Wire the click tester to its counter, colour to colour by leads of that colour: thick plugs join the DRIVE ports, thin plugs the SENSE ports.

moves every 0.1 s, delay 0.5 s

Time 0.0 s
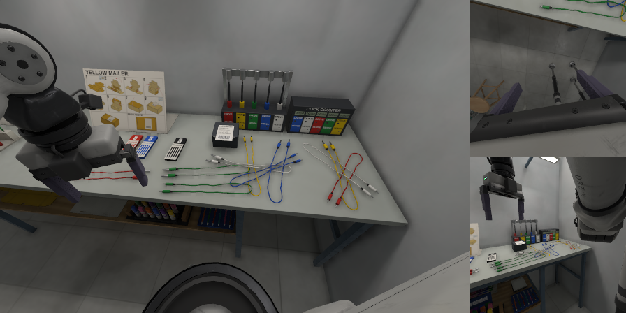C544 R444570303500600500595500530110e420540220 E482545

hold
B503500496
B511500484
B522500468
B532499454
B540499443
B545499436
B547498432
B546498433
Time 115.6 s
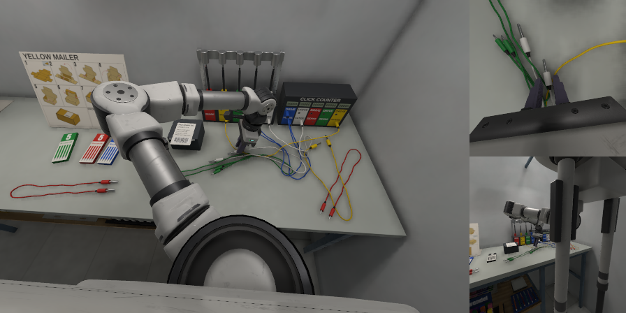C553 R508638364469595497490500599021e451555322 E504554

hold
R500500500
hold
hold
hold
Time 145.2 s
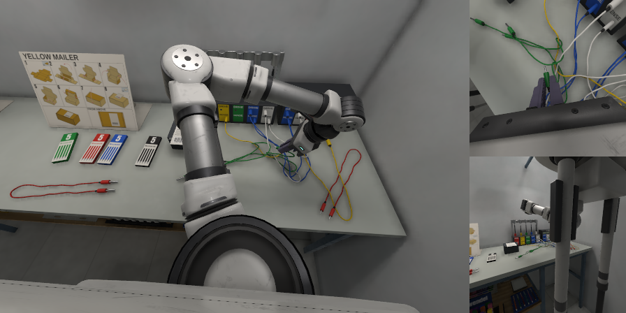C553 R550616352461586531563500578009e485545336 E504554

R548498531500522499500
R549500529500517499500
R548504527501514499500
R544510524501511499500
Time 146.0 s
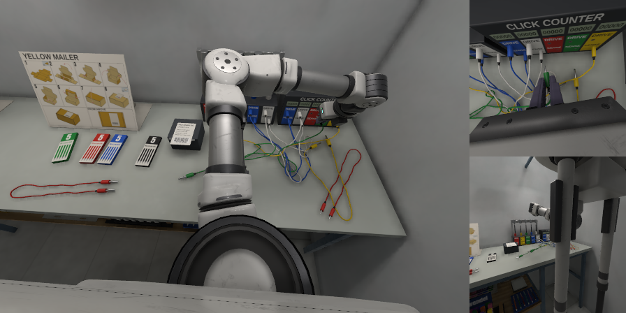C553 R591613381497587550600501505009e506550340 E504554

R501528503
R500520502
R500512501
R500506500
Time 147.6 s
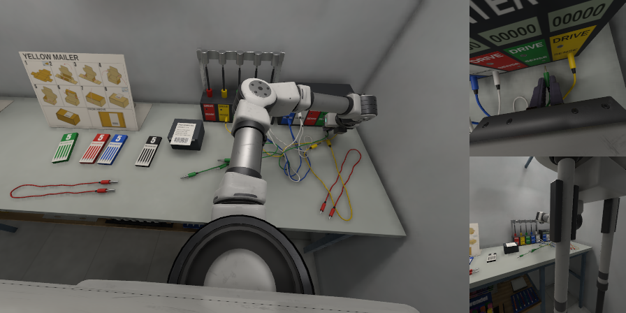C553 R605635390503586550600500493009e516565341 E504554

R500500513501500500500
R501500515503500499500
R501501516504500499500
R501501515
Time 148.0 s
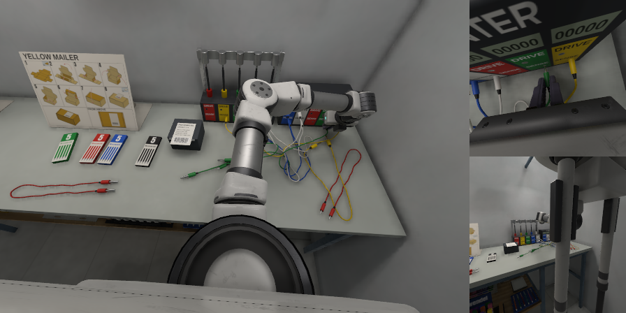C553 R605635394503587549600500493009e518566341 E504554

hold
hold
hold
hold
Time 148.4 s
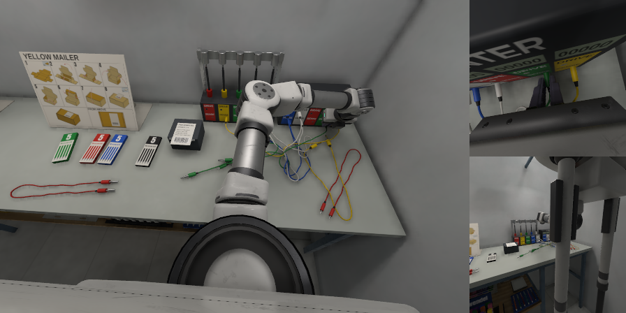C552 R606635397503587549600500493009e519566342 E504554

R500500506502500499500
R500500500500500499500
R500500499
hold
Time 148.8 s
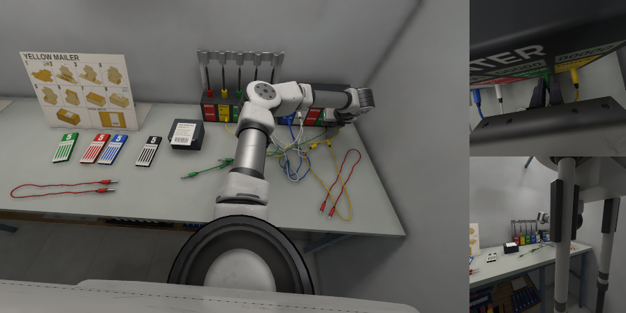C552 R606635398503587549600501493009e520566342 E504554

hold
hold
R500500499500500500510
hold
R500500499
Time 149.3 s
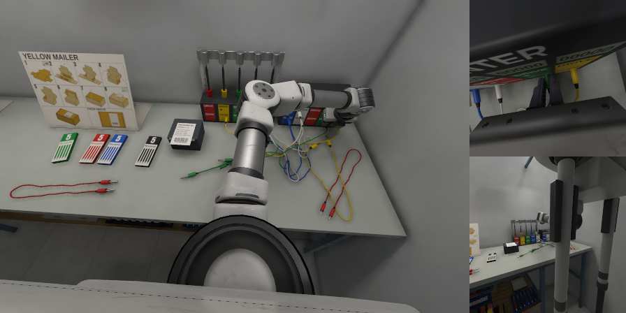C553 R606635397504587549600500493009e519566341 E504554

hold
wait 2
R500494499
R499484496
R497471492500499500500
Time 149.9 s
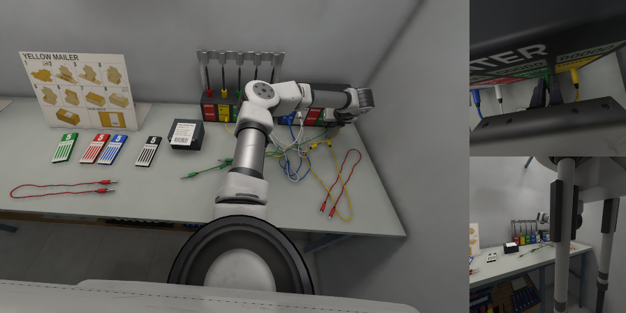C553 R606635397504587549600500493016e519566341 E504554

R494459489500498500500
R484458485500492500500
R469466482500482501500
R457479480499475501500
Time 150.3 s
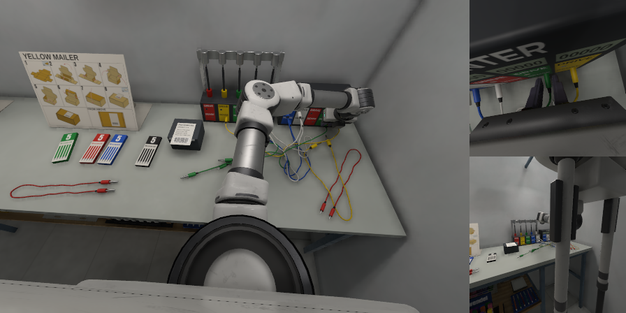C553 R606633397504587549600500493019e518564341 E504554

R449491480499471500500
R445498481500468500500e476495499
R444501480500467501500e475496498
R444501479499467501500e475495497
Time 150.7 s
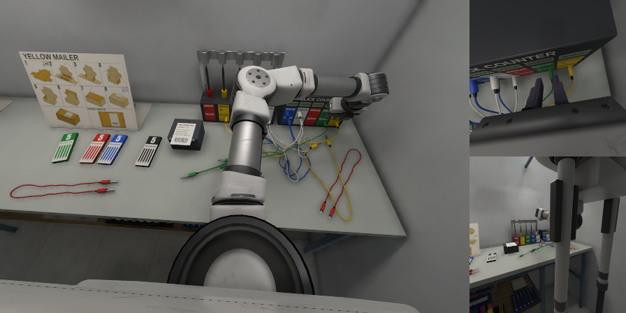C553 R600617391499587550600499502019e512553340 E504554

R444501479499467501500e473495496
R445501479499467501500e472498496
R446501479499467501500
R446501478500467501500
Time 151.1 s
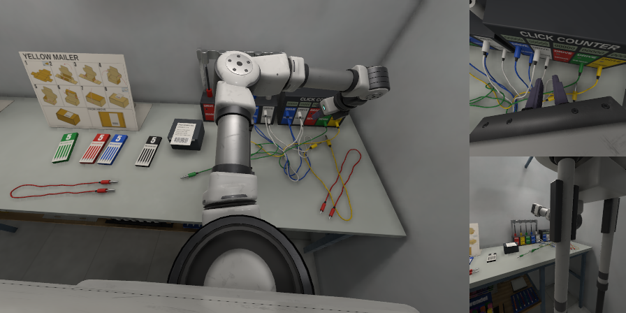C553 R576612381476587543587499550019e501549339 E504554

R446501477500467500500
R447501477499467500500e467485485
R448500477499467501500e468482482
R448500477499467501500e465490481
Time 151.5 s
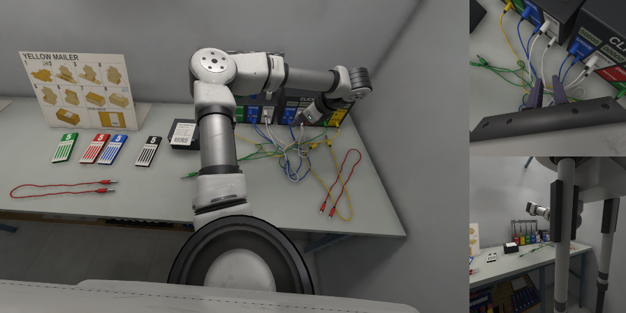C553 R552613372458587526553500585019e488548337 E504554

R449502478499468500500
R451506479500470500500
R454514479500474501500
R459524482499481500500
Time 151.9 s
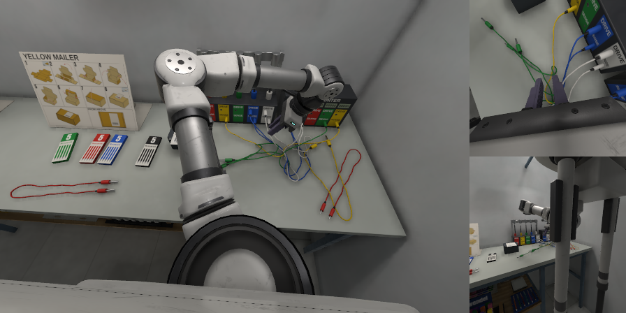C553 R532613364451587507514500599019e474543331 E504554

R467533486499488500500
R476532490500494500500
R486525494500498500500
R493515497
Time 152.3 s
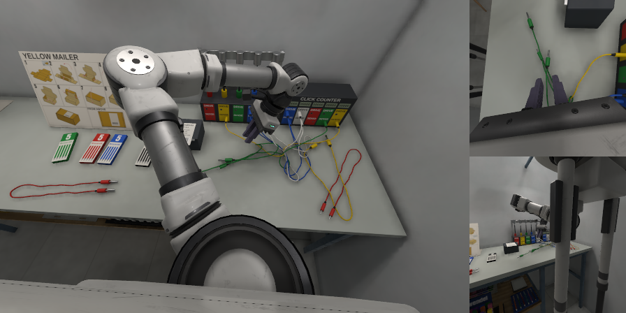C553 R510614355453587485468499595019e457542322 E504554

R497507499
R499502500
R500501500
hold
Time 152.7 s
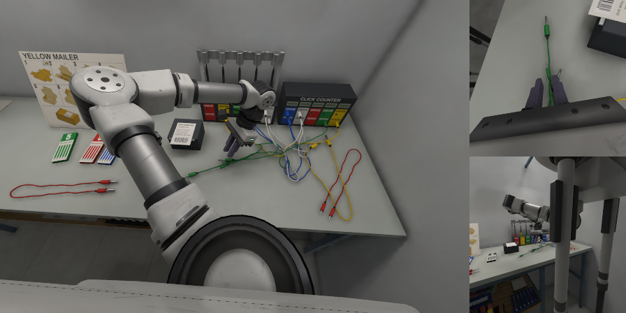C553 R496627349456587477453500588019e448547318 E504554

R500500500
hold
hold
R492501494500500500497
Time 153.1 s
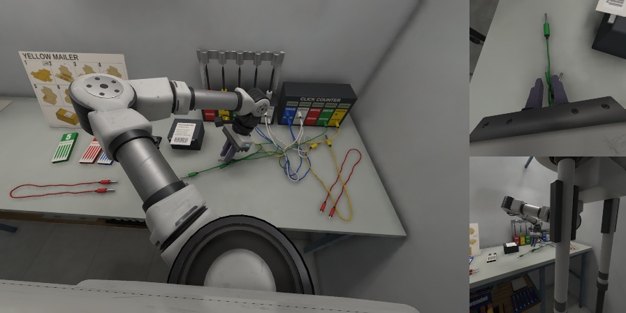C553 R495630349456587476453500588019e448548318 E504554

R484502487
R478503482
R478504482
R484512487500499500500
R492520493
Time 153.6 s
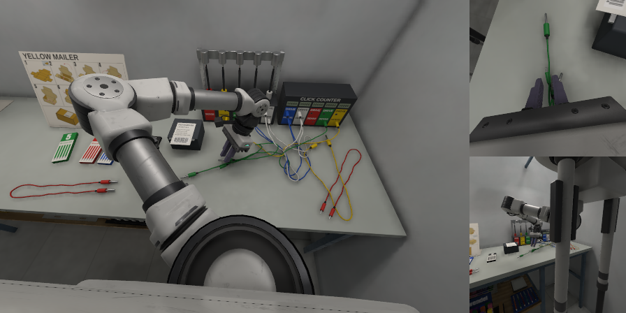C553 R493631347456587477453500588019e447548317 E504554

R498522499
R500519503
R502512506
R504504508
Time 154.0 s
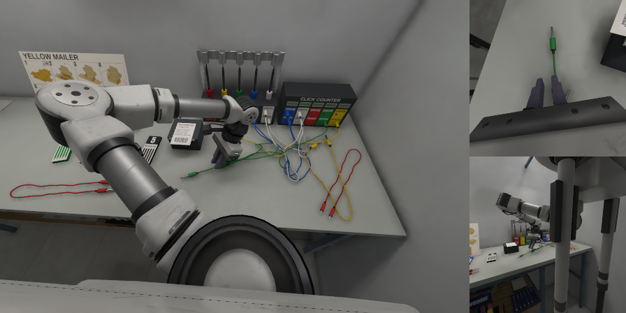C553 R485633341456587477453500588016e440548310 E504554

R507502509
R509503507
R510502506
R511502506
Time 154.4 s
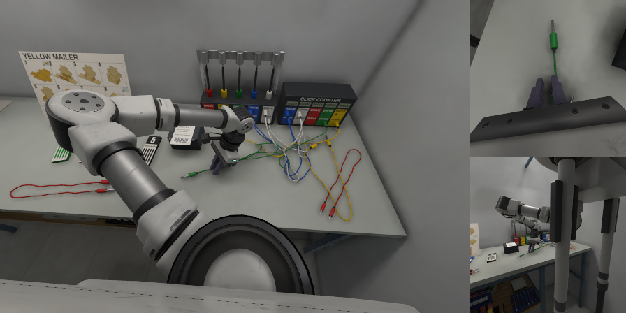C553 R484641341456586476452500588016e441552312 E504554

R511503506
R511503506
R511503506
R510503506500501499484
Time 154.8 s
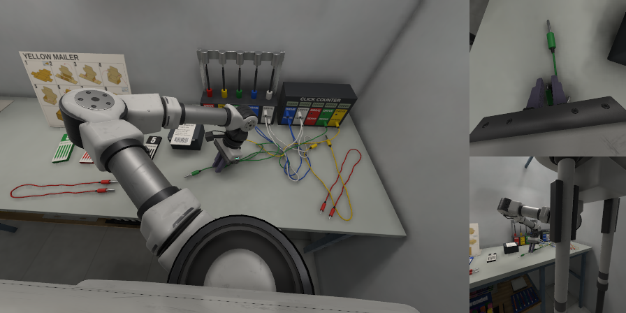C553 R488641344455586476452499588016e443553315 E504554

R507503504
hold
hold
hold
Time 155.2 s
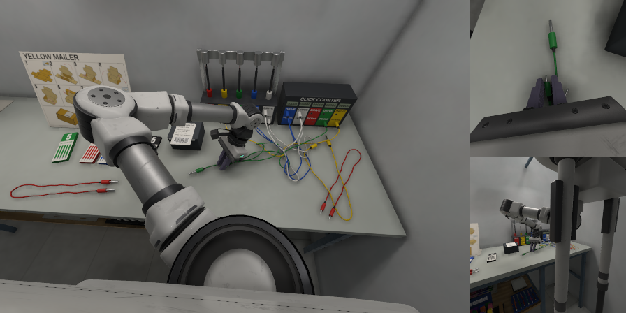C553 R492641347455586476452499588016e446554318 E504554

R502503499499500498500
hold
hold
R502503499
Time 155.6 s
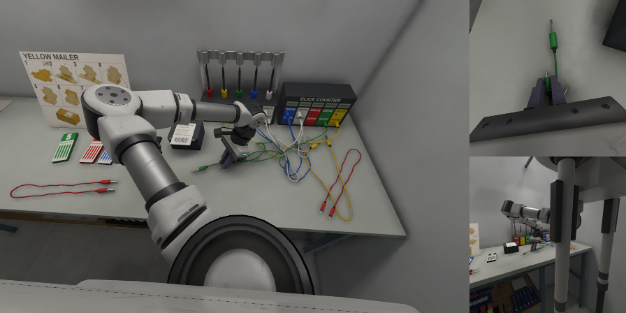C553 R493641348455586477453499588010e448554319 E504554

R505502495
R510499487
R515495481
R517490479
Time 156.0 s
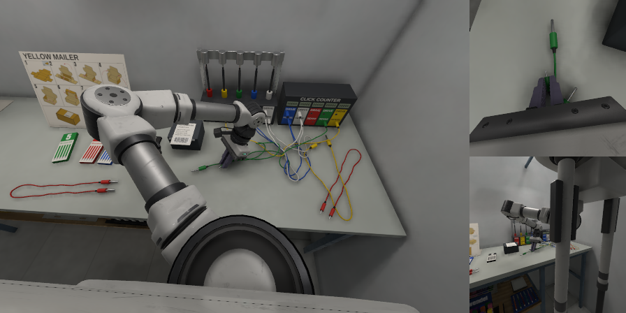C553 R493641348455586477453499588010e447554319 E504554

R516477484e503491500
R513461491
R510452501500503501500
R509451509500510501500
